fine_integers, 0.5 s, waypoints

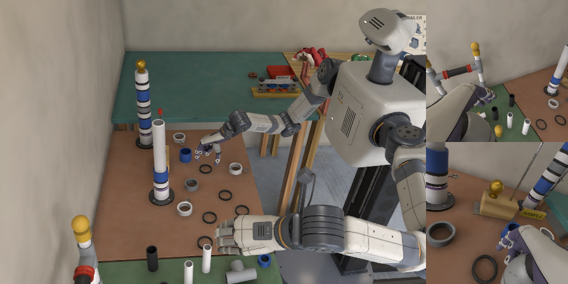R 540 -211 41, 12 21 -97, 87 -48 1, 41, tips 15 8 124, 15 85 126, 6 44 74, -10 40 66, -21 39 59. L 576 416 368, -10 -53 -84, -98 19 -1, 96, tips 15 12 123, 21 -106 124, 4 -106 125, -13 -107 122, -28 -104 102. Camera 783 916 1015, -18 -78 -61, -98 19 5
54033,-21063,4141,-25909,-15278,-3251,4070,1499,845,12445,1497,8453,12552,634,4376,7426,-966,4030,6607,-2093,3933,5921,57614,41560,36818,16885,-20630,5033,9600,1509,1200,12309,2107,-10565,12423,401,-10619,12530,-1251,-10690,12154,-2811,-10438,10221

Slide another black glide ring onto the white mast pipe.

54151,-20866,1769,-25906,-15273,-3257,3163,1497,1652,12447,1498,7617,12555,635,4379,7292,-966,4030,6476,-2095,3934,5805,57600,41542,36817,16894,-20665,4998,9600,1509,1200,12309,2107,-10565,12423,401,-10619,12530,-1251,-10690,12154,-2811,-10438,10221
